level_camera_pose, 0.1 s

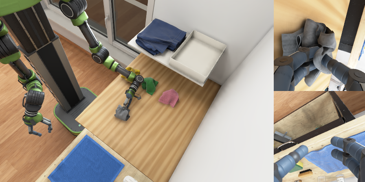R -485 1010 318, 24 91 -34, 86 -4 51, 37, tips 0 -27 146, 12 27 146, -12 27 146. L -31 1181 562, -36 58 -74, -26 -82 -52, 0, tips 0 7 145, 12 -6 147, -12 -5 147. Base. Camera 1241, 4 85 52, 100 -5 0
R379752330524591466586496551037t500500500i500500500m500500500 L492795391464558426474418448000t500500500i500500500m500500500 B500500500

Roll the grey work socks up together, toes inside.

L493795391465559427474419447000t500469480i500526486m500524486
